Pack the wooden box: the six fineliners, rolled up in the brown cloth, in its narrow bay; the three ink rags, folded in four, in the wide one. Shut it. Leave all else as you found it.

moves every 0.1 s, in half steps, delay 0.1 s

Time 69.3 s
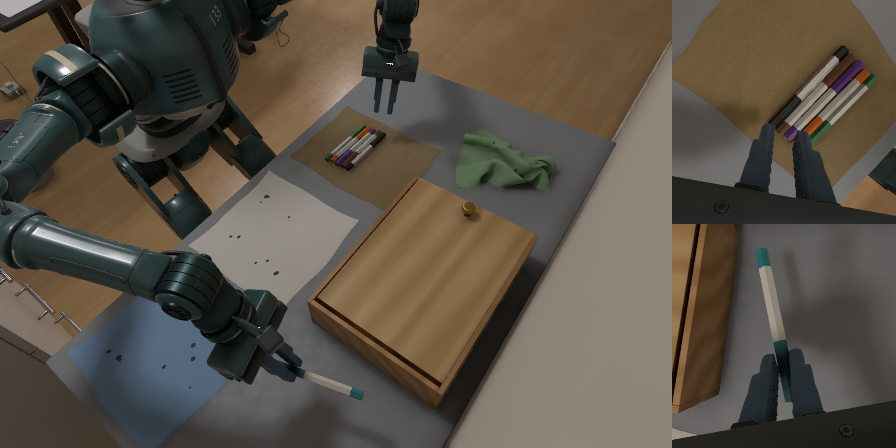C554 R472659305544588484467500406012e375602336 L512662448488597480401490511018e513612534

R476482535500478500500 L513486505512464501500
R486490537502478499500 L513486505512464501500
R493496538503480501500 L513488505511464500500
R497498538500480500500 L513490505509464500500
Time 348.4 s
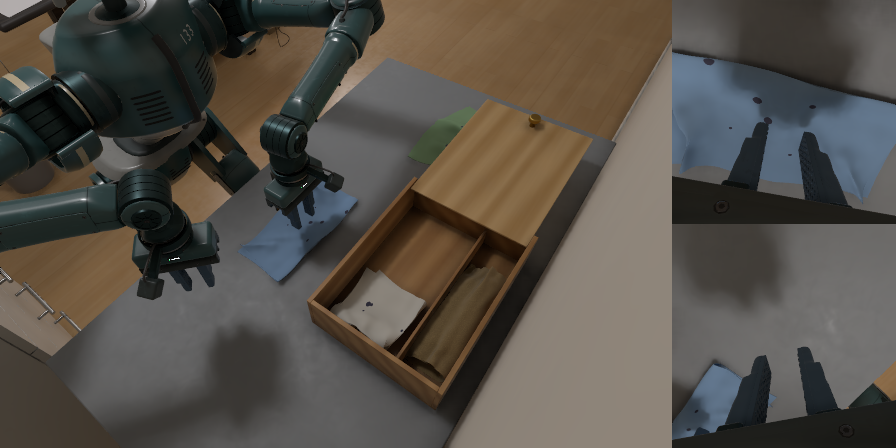C554 R432658339500600500402500482026e358597322 L469676384502600499438500421029e500606451

L496526502
L498518501
L498510501
hold
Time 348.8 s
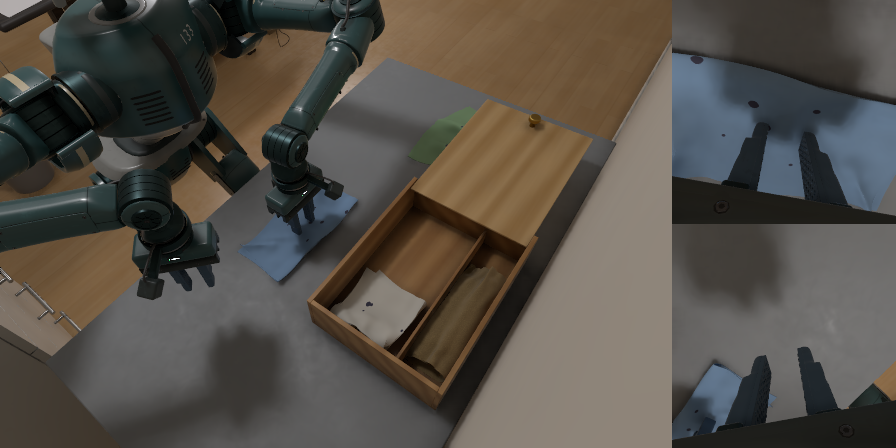C554 R432658339500600500402500482026e358597322 L468681384502600499438500421029e500608450

hold
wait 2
L502504499
L502506499
L500508500
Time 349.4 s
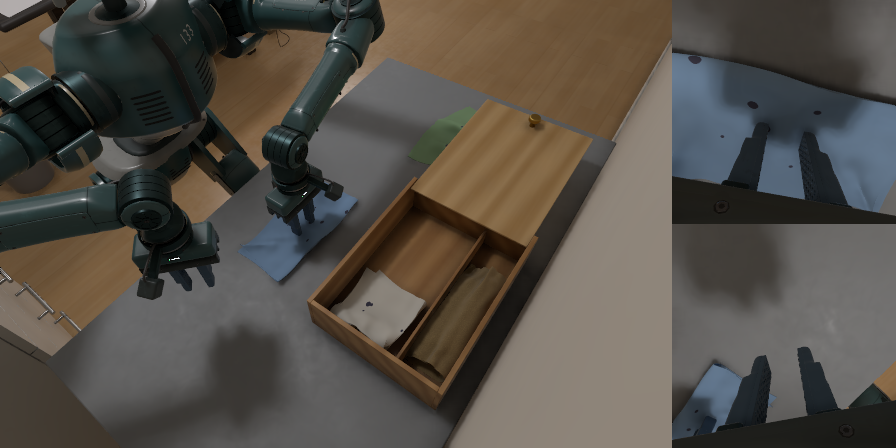C554 R432658339500600500402500482026e358597322 L468682384502600499438500421029e500609450

L498506501
L500506500500500500497
L500508500
L500508500
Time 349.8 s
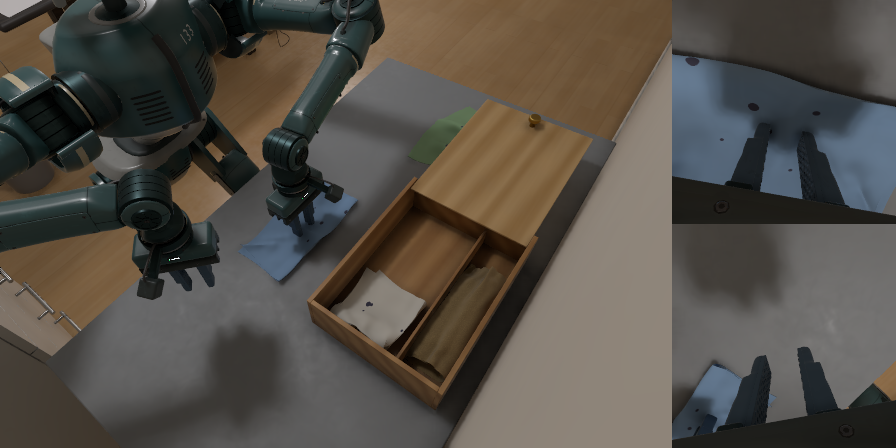C554 R432658339500600500402500482026e358597322 L468683384502600499438500421026e500609450

R500500500
L500510500
hold
L500508500501500502503
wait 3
